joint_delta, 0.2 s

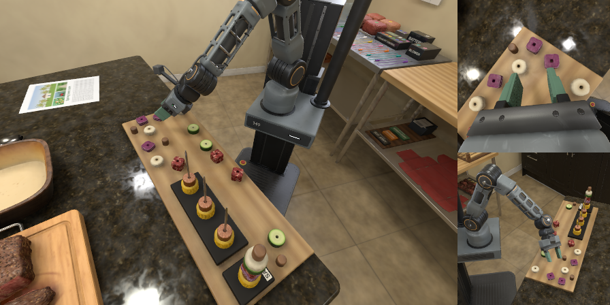R joints 25 17 117 -72 34 -73, 454 -298 92, 20 -69 -70, -96 -28 0, 46. Torso joints 495. Base. Camera 908 151 552, -62 -27 -74, -45 89 5

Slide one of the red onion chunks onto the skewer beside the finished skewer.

R556530468504503498500 B500500500
